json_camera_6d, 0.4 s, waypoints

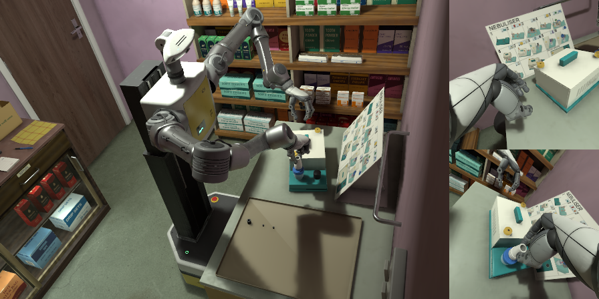R 290 34 1449, 19 73 66, 67 -59 45, 9, tips 16 33 134, 17 67 135, 7 49 67, -11 47 60. L 356 -151 1711, 11 94 33, -87 -6 48, 31, tips 15 -27 134, 26 -74 135, 7 -74 135, -11 -44 71. Base. Camera 1168, -18 -74 -65
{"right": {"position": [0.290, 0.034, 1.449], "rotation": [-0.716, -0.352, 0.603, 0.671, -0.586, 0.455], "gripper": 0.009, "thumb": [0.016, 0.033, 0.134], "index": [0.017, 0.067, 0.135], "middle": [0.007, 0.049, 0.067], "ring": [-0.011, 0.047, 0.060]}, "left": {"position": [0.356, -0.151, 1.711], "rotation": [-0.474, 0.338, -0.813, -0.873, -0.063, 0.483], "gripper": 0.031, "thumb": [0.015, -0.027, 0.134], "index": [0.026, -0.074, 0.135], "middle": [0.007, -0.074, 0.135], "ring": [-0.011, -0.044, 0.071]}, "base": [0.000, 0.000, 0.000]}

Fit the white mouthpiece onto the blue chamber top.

{"right": {"position": [0.292, 0.044, 1.458], "rotation": [-0.716, -0.352, 0.603, 0.671, -0.586, 0.455], "gripper": 0.000, "thumb": [0.020, 0.058, 0.126], "index": [0.021, 0.042, 0.125], "middle": [0.007, 0.048, 0.068], "ring": [-0.011, 0.046, 0.061]}, "left": {"position": [0.356, -0.151, 1.711], "rotation": [-0.474, 0.338, -0.813, -0.873, -0.063, 0.483], "gripper": 0.031, "thumb": [0.015, -0.027, 0.134], "index": [0.026, -0.074, 0.135], "middle": [0.007, -0.074, 0.135], "ring": [-0.011, -0.044, 0.071]}, "base": [0.000, 0.000, 0.000]}
